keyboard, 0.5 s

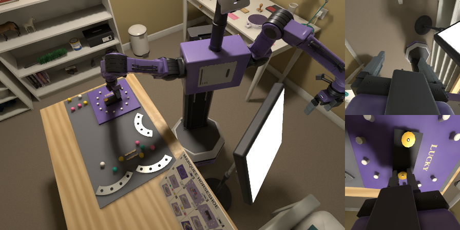R -402 997 852, 0 100 0, -72 0 69, 25. L 657 754 531, 0 100 0, -98 0 -19, 94. Base. Camera 1060, -2 83 56, 100 3 0

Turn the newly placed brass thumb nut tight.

R> r1 e58 x12
